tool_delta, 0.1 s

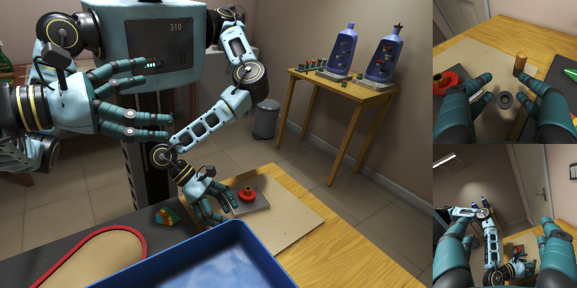R -99 160 365, 87 7 48, 42 37 -83, 112, tips 19 -66 131, 19 66 131, -19 66 131, -19 -66 131. L 47 510 435, 74 58 -34, -41 0 -91, 41, tips 19 29 131, 19 -28 131, -19 -28 131, -19 28 131. Base. Camera 1381, 3 55 83, 100 -5 0

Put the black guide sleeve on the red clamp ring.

R500500500500500500500 L500500501500500500501t500500500i500500500m500500500r500500500
